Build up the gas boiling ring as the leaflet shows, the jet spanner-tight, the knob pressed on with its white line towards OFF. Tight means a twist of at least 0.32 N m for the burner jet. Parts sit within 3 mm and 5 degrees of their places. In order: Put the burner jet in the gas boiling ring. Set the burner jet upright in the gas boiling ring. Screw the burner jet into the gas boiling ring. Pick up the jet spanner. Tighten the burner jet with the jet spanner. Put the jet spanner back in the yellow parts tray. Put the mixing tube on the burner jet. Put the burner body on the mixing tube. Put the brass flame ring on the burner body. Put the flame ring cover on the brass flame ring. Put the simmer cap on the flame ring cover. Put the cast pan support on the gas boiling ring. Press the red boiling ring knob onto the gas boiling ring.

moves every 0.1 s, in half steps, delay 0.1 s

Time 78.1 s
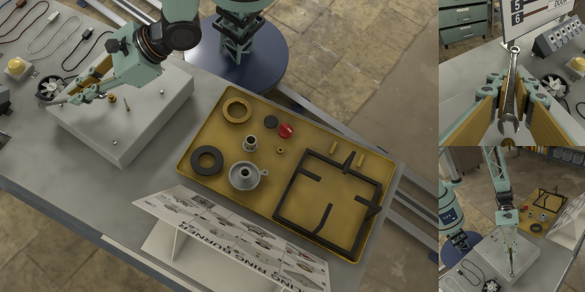C565 R415726390421558483478498597013e489562430

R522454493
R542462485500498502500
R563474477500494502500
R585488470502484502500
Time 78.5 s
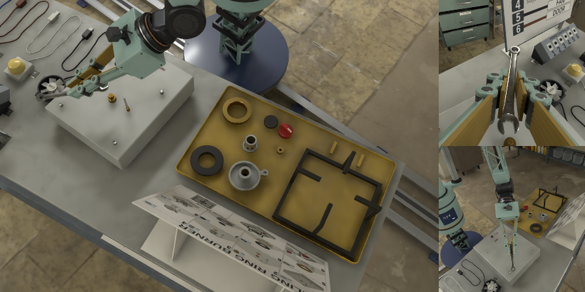C565 R419716388421558482477499597013e494554435

R598500465502474500500
R599506463500462500500
R595508469498454498500
R591508472498450498500
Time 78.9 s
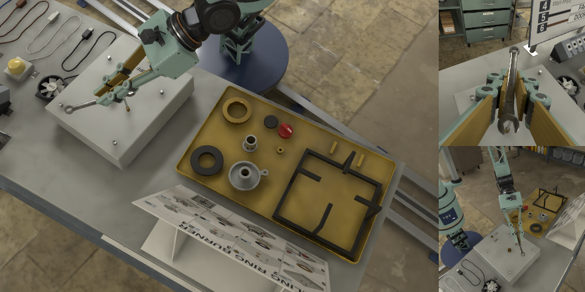C565 R439715381424557469461497592013e507552435

R592508476499450496500
R591508478499450496500
R591508480499448496500
R595508481501448496500
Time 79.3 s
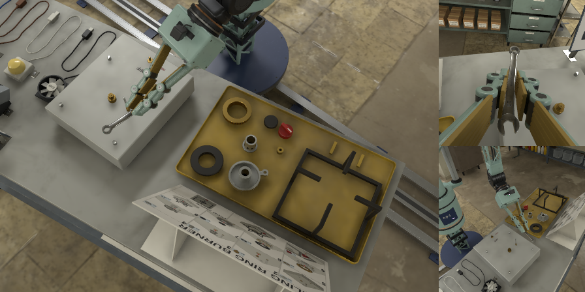C565 R458716376439557445432497573013e511551435

R594506483501448496500
R594506485499448496500
R594506485499448496500
R595508487499446496500
